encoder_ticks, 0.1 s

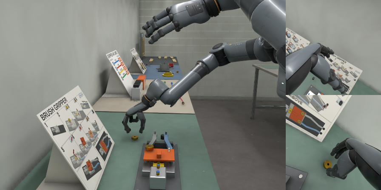R joints 49 72 -78 94 38 -42 75, 640 -358 50, -1 -1 -100, 97 -23 -1, 41, tips 17 18 123, 26 76 125, 6 76 124, -13 40 66. L joints 77 57 -33 119 -127 89 -54, 540 2 500, 49 -68 -55, -80 -60 4, 96, tips 17 13 122, 29 -106 123, 6 -107 125, -18 -107 121. Torso joints 685. Base. Camera 599 853 505, 0 -97 -23, -100 0 0
2609,2862,1165,3112,2480,1568,2905,41,17,18,123,26,76,125,6,76,124,-13,40,66,2920,2699,1668,3399,603,3056,1432,96,17,13,122,29,-106,123,6,-107,125,-18,-107,121,685,0,0,2048

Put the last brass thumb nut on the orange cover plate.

2603,2855,1164,3102,2472,1573,2908,41,17,18,123,26,76,125,6,76,124,-13,40,67,2920,2699,1668,3399,603,3056,1432,96,17,13,122,29,-106,124,6,-107,125,-18,-107,121,685,0,0,2048
